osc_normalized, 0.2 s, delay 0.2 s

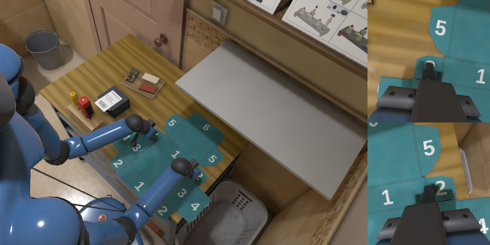R 567 -30 20, 43 11 -89, 27 -96 0, 0. L 493 235 20, 43 12 -90, 27 -96 0, 0. Base. Camera 212 -401 1241, 31 43 -85, 87 -49 7

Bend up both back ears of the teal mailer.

[0.102, -0.064, -0.005, -0.006, 0.000, -0.078, 0.99, 0.188, -0.051, 0.004, -0.002, 0.004, -0.079, 0.99, 0.000, 0.000, 0.000]
